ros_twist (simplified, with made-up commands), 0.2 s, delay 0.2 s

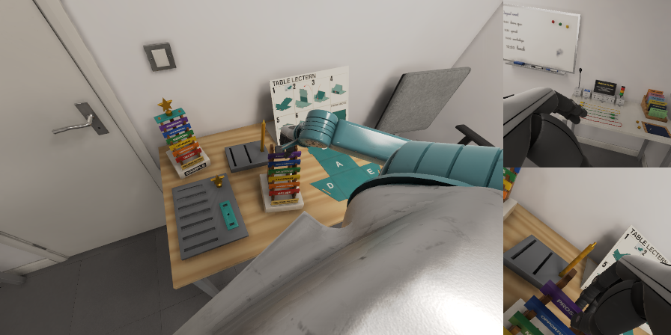R 348 -432 1011, 4 -3 -100, 84 -53 5, 3, tips 15 37 125, 21 55 126, 3 55 126. L 381 484 1345, 75 14 -64, 15 -99 -4, 96, tips 15 12 123, 21 -106 124, 4 -106 125. Base. Head -42 51. Camera 90 -51 1479, 47 -42 -77, -67 -75 0

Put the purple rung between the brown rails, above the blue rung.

right_twist: {linear: {x: 0.000, y: 0.000, z: 0.000}, angular: {x: 0.00, y: 0.00, z: 0.00}}
right_gripper: {position: 0.006}
right_thumb: {thumb_x: -0.003, thumb_y: -0.066, thumb_z: 0.019}
right_index: {index_x: 0.002, index_y: 0.036, index_z: 0.013}
right_middle: {middle_x: -0.001, middle_y: 0.033, middle_z: 0.012}
left_twist: {linear: {x: 0.000, y: 0.000, z: 0.000}, angular: {x: 0.00, y: 0.00, z: 0.00}}
left_gripper: {position: 0.096}
left_thumb: {thumb_x: 0.000, thumb_y: 0.000, thumb_z: 0.000}
left_index: {index_x: 0.000, index_y: 0.000, index_z: 0.000}
left_middle: {middle_x: 0.000, middle_y: 0.000, middle_z: 0.000}
cmd_vel: {linear: {x: 0.000, y: 0.000}, angular: {z: 0.00}}
head: {pan: 0.00, tilt: 0.00}
